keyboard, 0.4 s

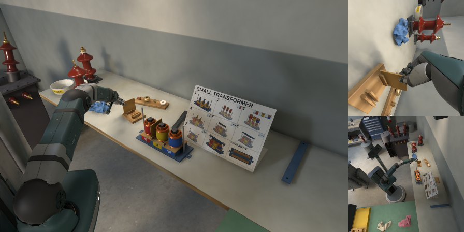R -341 710 1181, 52 71 48, -68 0 73, 0, tips 16 38 125, 23 51 126, 4 53 125. Base. Camera 814, -2 57 82, 100 4 0

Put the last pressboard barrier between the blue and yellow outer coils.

> a12 r45 s45 q1
